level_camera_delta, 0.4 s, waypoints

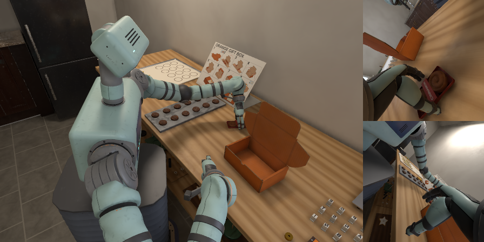R 81 615 501, 0 93 37, 1 -37 93, 72, tips 13 -3 105, 17 81 106, 3 81 105. L 303 740 951, 14 99 0, -3 0 100, 72, tips 13 3 104, 18 -82 105, 3 -81 105. Base. Camera 757, 0 61 79, 100 0 0

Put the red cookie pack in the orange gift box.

R500500500500500500499t500500500i500499500m500500500 L500503500500500500499t500500500i500500500m500500500 B500500500
